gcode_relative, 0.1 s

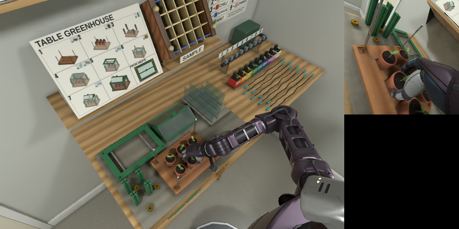R 437 -81 70, 0 0 -100, 87 50 0, 43, tips 12 10 104, 20 66 105, 4 66 105, -8 36 47, -18 35 43. Base. Camera 202 249 926, 45 -40 -80, -65 -76 2

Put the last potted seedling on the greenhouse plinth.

G91 G1 X0.0 Y0.0 Z0.0 A0.0 B0.0 C0.0 S47.4
M100 (thumb) 0.3 -2.3 0.0
M100 (index) 0.3 2.3 0.2
M100 (middle) 0.0 2.2 0.1
